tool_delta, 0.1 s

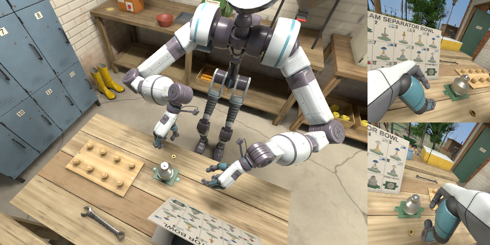R -63 749 448, 7 99 -11, -77 -1 -64, 22, tips 24 29 133, 25 87 135, 9 55 93. L 126 806 309, -64 71 29, 41 0 91, 19, tips 21 -30 153, 22 -85 155, 9 -54 93. Base. Camera 899, 2 79 61, 100 -2 0

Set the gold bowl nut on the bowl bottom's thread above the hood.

R491490541501492498495t500502500i501496500m500500500 L501500500t500500500i500500500m500500500 B500500500
